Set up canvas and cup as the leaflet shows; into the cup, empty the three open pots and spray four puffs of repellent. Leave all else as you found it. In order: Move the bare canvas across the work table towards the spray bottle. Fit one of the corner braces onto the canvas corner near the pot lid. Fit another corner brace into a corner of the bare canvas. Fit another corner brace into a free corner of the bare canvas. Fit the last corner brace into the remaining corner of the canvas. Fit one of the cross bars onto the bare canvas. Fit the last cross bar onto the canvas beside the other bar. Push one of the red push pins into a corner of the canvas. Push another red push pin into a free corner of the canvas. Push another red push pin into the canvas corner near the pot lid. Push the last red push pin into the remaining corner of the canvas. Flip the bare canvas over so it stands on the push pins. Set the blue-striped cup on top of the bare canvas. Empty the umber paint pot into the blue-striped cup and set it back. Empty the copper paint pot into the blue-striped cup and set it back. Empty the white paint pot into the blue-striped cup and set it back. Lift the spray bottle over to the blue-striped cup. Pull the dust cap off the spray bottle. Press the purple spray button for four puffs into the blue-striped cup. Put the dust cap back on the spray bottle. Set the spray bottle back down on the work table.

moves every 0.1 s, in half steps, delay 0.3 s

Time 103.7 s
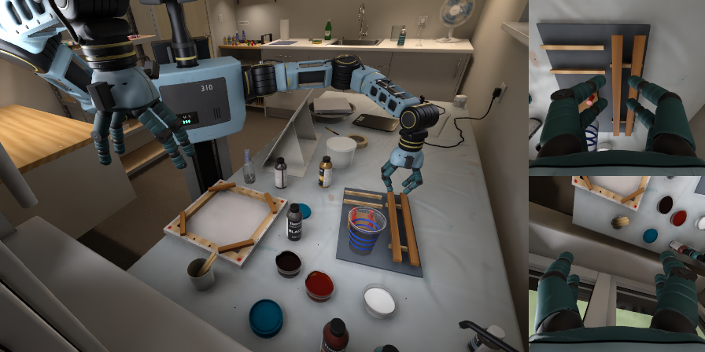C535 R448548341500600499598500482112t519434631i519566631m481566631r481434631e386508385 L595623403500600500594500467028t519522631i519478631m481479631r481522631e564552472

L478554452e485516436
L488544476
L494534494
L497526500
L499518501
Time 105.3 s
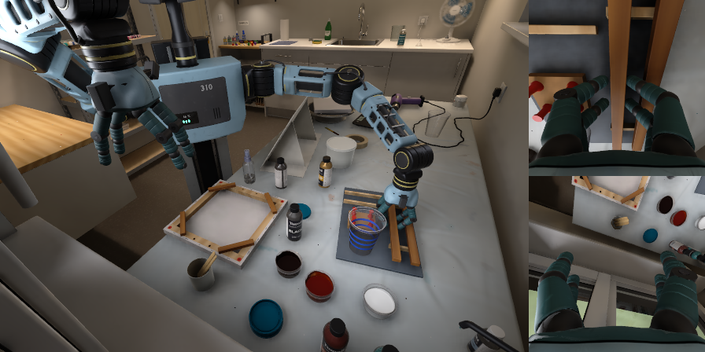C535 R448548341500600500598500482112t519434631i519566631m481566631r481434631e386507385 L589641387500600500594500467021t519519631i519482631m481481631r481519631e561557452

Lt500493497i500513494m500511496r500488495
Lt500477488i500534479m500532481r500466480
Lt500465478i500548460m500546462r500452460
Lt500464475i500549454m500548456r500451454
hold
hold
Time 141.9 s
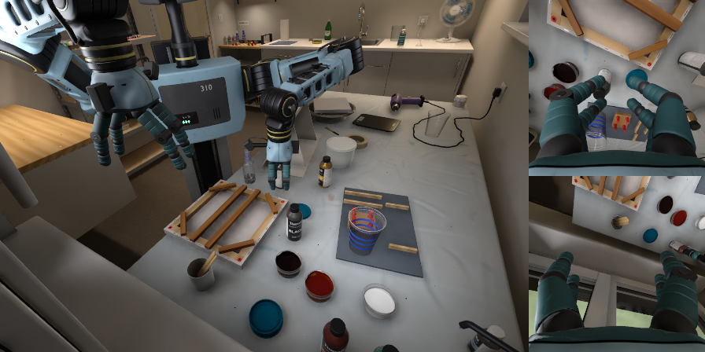C535 R448548340500600500598500482112t519434631i519566631m481566631r481434631e386508385 L506603393499600501516499599029t518523631i519477631m481477631r481523631e556536447

L579496512503550500500
L579496512503550500500
L579496512503548500500
L578496511503548503500
L578498511503548503500
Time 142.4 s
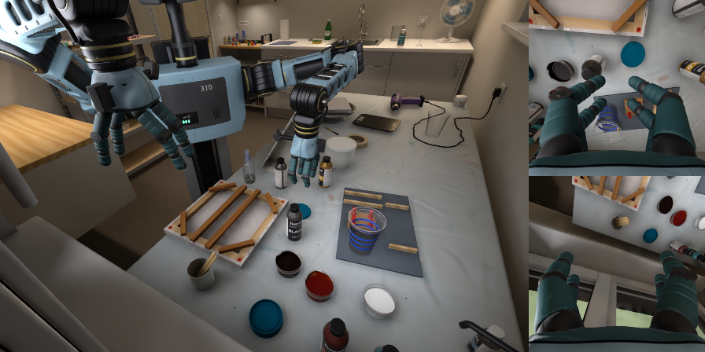C535 R448548341500600500598500482112t519434631i519566631m481566631r481434631e386507385 L523602395498600503549498587029t518523631i519477631m481477631r481523631e561539458

L578500511501548501500
L575504511503548500500
L572510511503548500500
L568518509503548500500
L564528508500548500500
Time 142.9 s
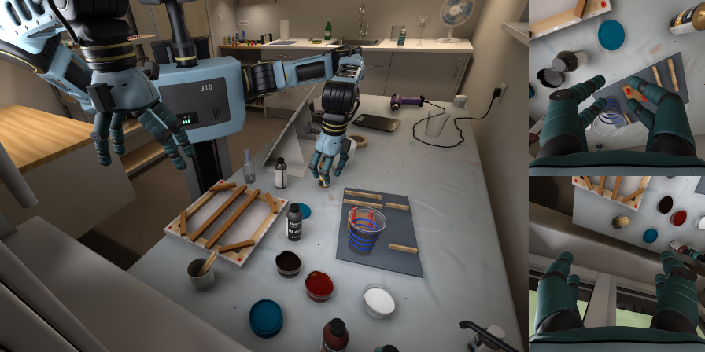C535 R448548340500600500598500482112t519434631i519566631m481566631r481434631e386508385 L540601396497600505576499565029t518523631i519477631m481477631r481523631e563543466

L561536505500548500500e501506507
L557544504500548500500
L554548503500548500500
L551552503501548499500
L551554503500548500500
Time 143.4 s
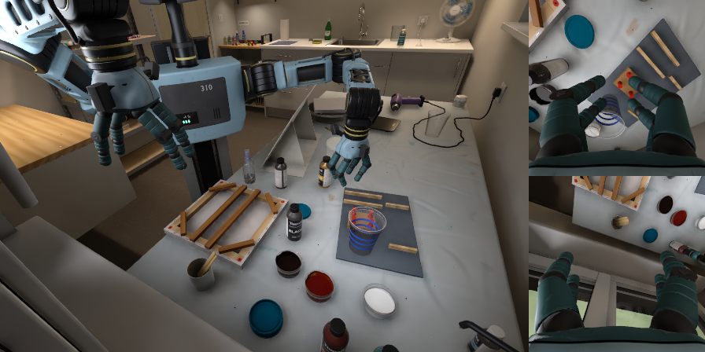C535 R448548341500600500598500482112t519434631i519566631m481566631r481434631e386507385 L554607398498600507593499536029t518523631i519477631m481477631r481523631e564546470

L552554502500548500500
L552554502500548500500
L552552502500548500500
L549550505500546500500
L545544503500542500500
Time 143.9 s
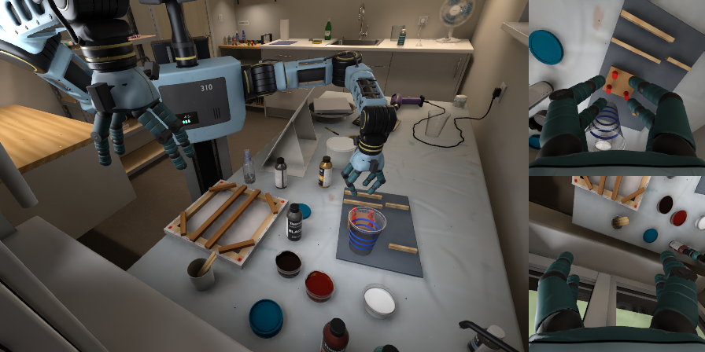C535 R448548341500600500598500482112t519434631i519566631m481566631r481434631e386507385 L566619398500600508600500499029t518523631i519477631m481477631r481523631e564549469

L537536503500534500500
L527526502500526500500
L516516502500516500500
hold
hold
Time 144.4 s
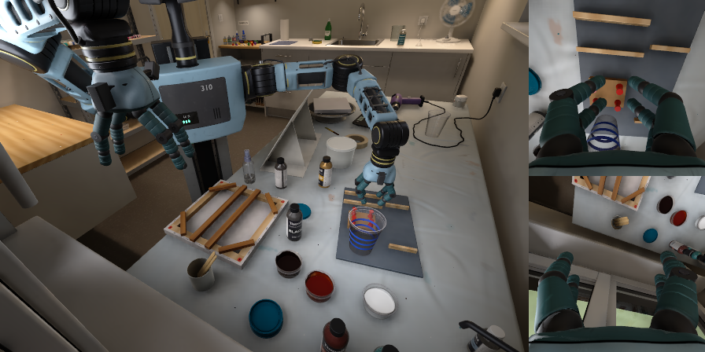C535 R448548341500600500598500482112t519434631i519566631m481566631r481434631e386507385 L575628398501600508596501472029t518523631i519477631m481477631r481523631e564551467

hold
hold
L494526500
L493550498e496504479
L493558501e497508477
L494544500
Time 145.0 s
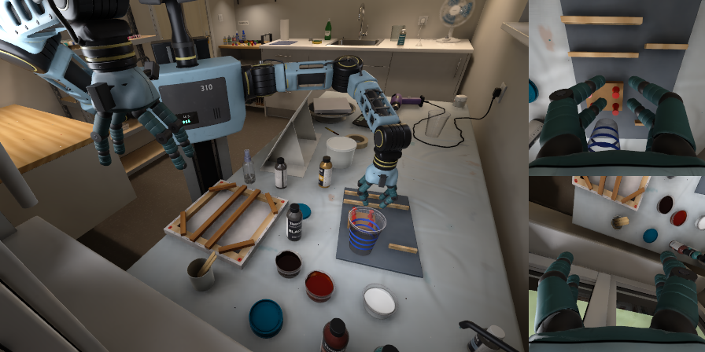C535 R448548341500600500598500482112t519434631i519566631m481566631r481434631e386507385 L577630398502600508595501467029t518523631i519477631m481477631r481523631e564552466

L497526503
L499516501
hold
L497502500
hold
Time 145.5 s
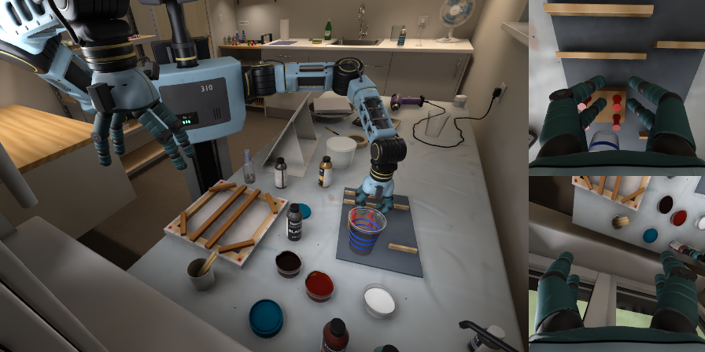C535 R448548341500600500598500482112t519434631i519566631m481566631r481434631e386508385 L576639398502600508595501468029t518523631i519477631m481477631r481523631e564554463

hold
Lm500499500r500487500
Lr500478492
Lm500506500r500478491
Lm500515498r500479489
Lr500482491
Lr500484489
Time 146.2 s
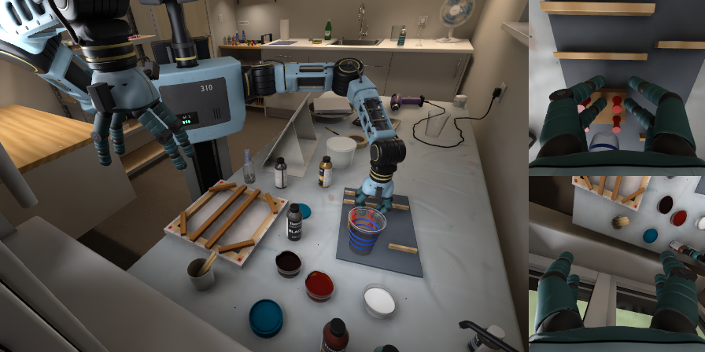C535 R448548341500600500598500482112t519434631i519566631m481566631r481434631e386508385 L576640398502600508595501467029t518523631i519477631m481477631r481514630e564554463

Lm500511498r500481486
Lr500482487
Lm500512497r500486490
Lm500514496r500489492
Lr500490493
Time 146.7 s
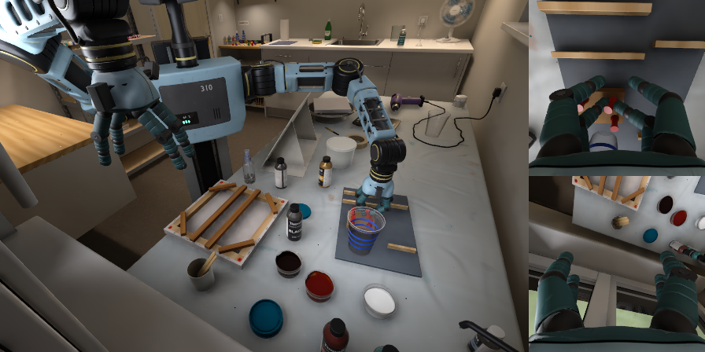C535 R448548341500600500598500482112t519434631i519566631m481566631r481434631e386508385 L576640398502600508595501468029t518523631i519477631m481481632r481500623e564554463

Lm500515496r500491494
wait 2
Lm500497500r500518507
Lm500496500r500520508
Lm500494500r500522508
Lm500493500r500520504
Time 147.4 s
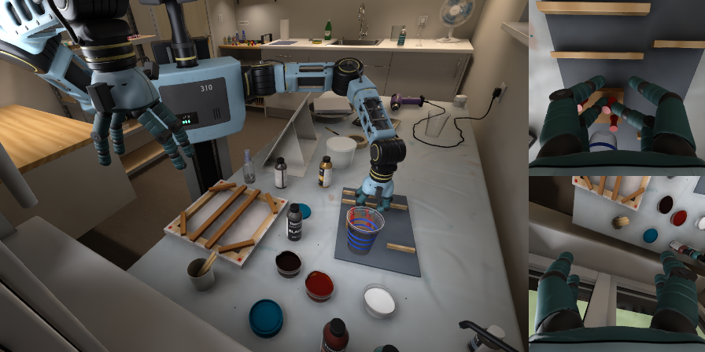C535 R448548341500600500598500482112t519434631i519566631m481566631r481434631e386508385 L576639398502600508595501468029t518523631i519477631m481480633r481499622e564554463

Lm500493501r500511501
Lm500493502r500504499
Lr500498499
Lm500495503r500497499
Lm500497503
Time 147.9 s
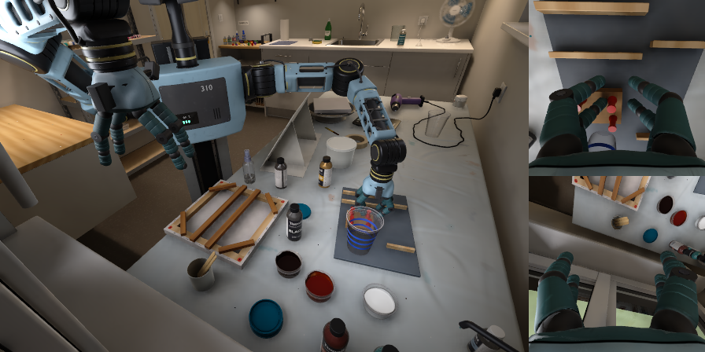C535 R448548341500600500598500482112t519434631i519566631m481566631r481434631e386508385 L576640398502600508595501468029t518523631i519477631m481477632r481525629e564554463

Lm500499503
Lm500500502
Lm500500501
Lm500500498
Lm500499497
L499502501500500497500m500496497
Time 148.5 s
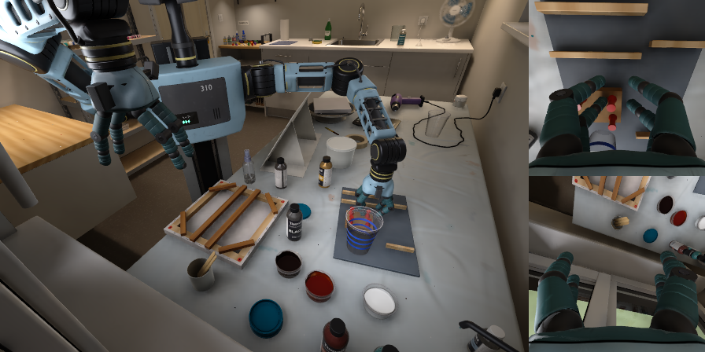C535 R447548341500600500598500482112t519434631i519566631m481566631r481434631e386508385 L576639398501600508595501468029t518523631i519477631m481478635r481522629e564554463

L499498501m500498497
L494494503m500499498
L487492504m500501499
L483494505m500501500r500500501
L487498504m500501501r500500502
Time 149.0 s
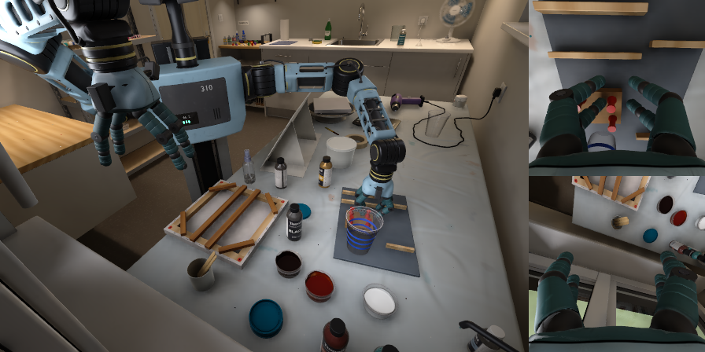C535 R448548340500600500598500482112t519434631i519566631m481566631r481434631e386508385 L576640398502600508595501467029t518523631i519477631m481476631r481522629e564554463

hold
L497500503
Lr500500501
hold
hold
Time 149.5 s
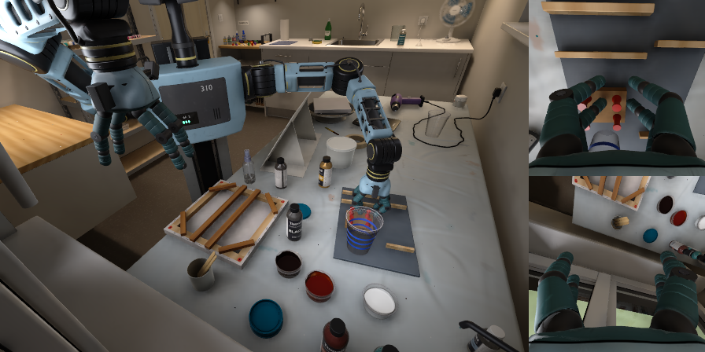C535 R448548341500600500598500482112t519434631i519566631m481566631r481434631e386508385 L574639398502600508595500467029t518523631i519477631m481477631r481523630e564553464

Lm500515499r500486499
Lm500522492r500478492
Lm500522491r500478491
Lm500521489r500479489
Lm500521489r500480489
Lm500521489r500480489
hold
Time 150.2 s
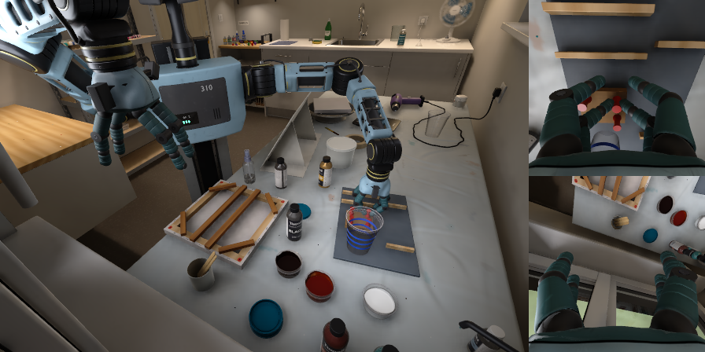C535 R448548341500600500598500482112t519434631i519566631m481566631r481434631e386508385 L574639399502600508595500467029t518523631i519477631m481490629r481511628e564554464

Lm500520489
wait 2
L499490501
L499476501
L497444500
L492416500500502500500
L472398488500508500500
L448396478501518501500
L423402467500526503500e496470482
L409410461500530503500e493466470
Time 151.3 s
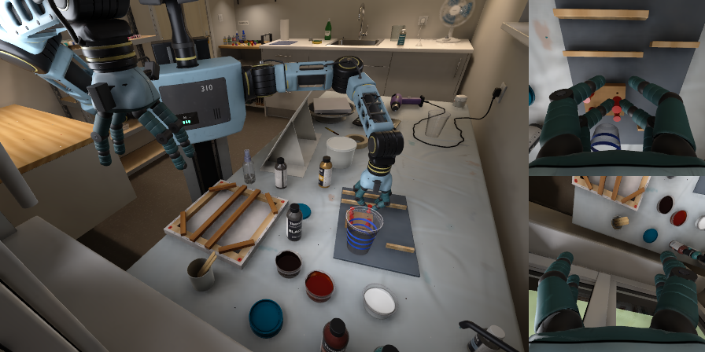C535 R448548340500600500598500482112t519434631i519566631m481566631r481434631e386508385 L574632398502600508595500467029t518523631i519477631m481490629r481510628e564552467

L400420455499532504500e491466459
L397430452499532504500e488468450
L395448441499530504500e482472433
L395468432499526504500e477476422
L396494422499520504500e469482408
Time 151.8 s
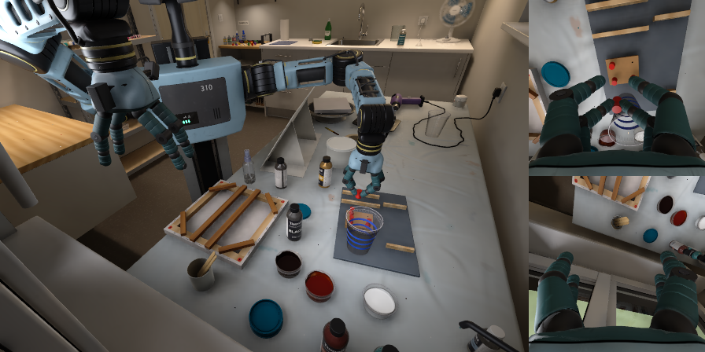C535 R448548340500600500598500482112t519434631i519566631m481566631r481434631e386508385 L560613392503600507588501452029t518523631i519477631m481490629r481510628e563546464

L399512417497514506500
L403524413497510506500
L403532413497510506500
L401536418496512504500
L396540428494514506500e442516412
